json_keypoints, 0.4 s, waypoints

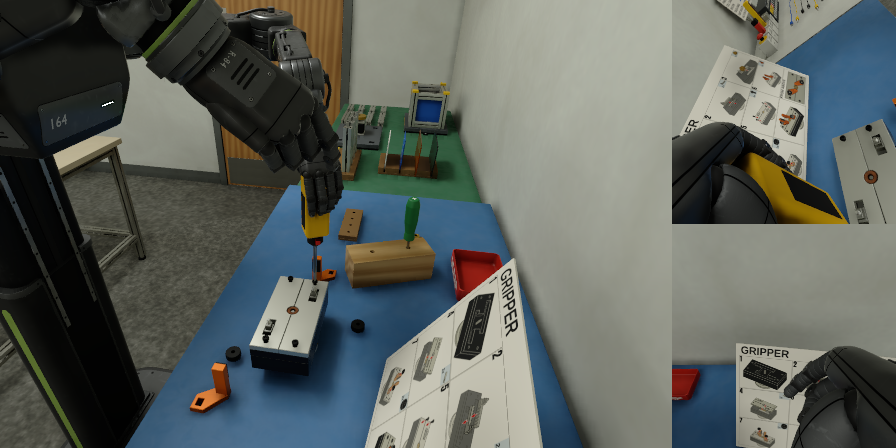R 560 -251 442, 4 62 -78, 93 -31 -20, 44, tips 13 1 104, 12 78 105, 5 37 62, -8 34 55, -18 33 50. L 525 -32 262, 3 3 -100, -42 91 2, 36, tips 13 -14 104, 17 -62 105, 3 -62 105, -10 -62 102, -23 -58 92. Base. Camera 653 -596 570, -13 85 -51, 99 16 3
{"right": {"points": [555.0, -325.4, 535.9, 530.5, -240.9, 448.3, 590.2, -261.0, 435.7], "thumb": [12.7, 0.6, 104.3], "index": [12.3, 77.9, 105.1], "middle": [4.9, 36.8, 62.1], "ring": [-8.2, 34.0, 55.5], "little": [-17.7, 32.5, 49.7]}, "left": {"points": [521.8, -35.7, 382.2, 513.6, -6.4, 262.8, 537.3, -57.0, 261.9], "thumb": [13.4, -13.6, 104.5], "index": [17.3, -62.1, 105.1], "middle": [2.9, -62.1, 104.8], "ring": [-10.4, -62.3, 101.8], "little": [-23.1, -57.7, 91.7]}, "base": [0.0, 0.0, 0.000]}

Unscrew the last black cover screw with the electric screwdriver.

{"right": {"points": [547.7, -270.9, 502.5, 521.0, -188.7, 411.6, 591.3, -206.6, 404.0], "thumb": [12.6, -5.4, 104.3], "index": [12.3, 83.9, 105.1], "middle": [4.9, 36.9, 61.8], "ring": [-8.0, 34.3, 54.7], "little": [-17.2, 32.6, 49.3]}, "left": {"points": [526.5, -29.3, 401.8, 517.9, -9.5, 282.0, 536.8, -45.9, 281.6], "thumb": [14.9, -47.5, 93.4], "index": [17.0, -44.2, 100.3], "middle": [3.4, -52.1, 102.0], "ring": [-10.2, -59.4, 101.4], "little": [-23.0, -57.5, 91.7]}, "base": [0.0, 0.1, 0.000]}
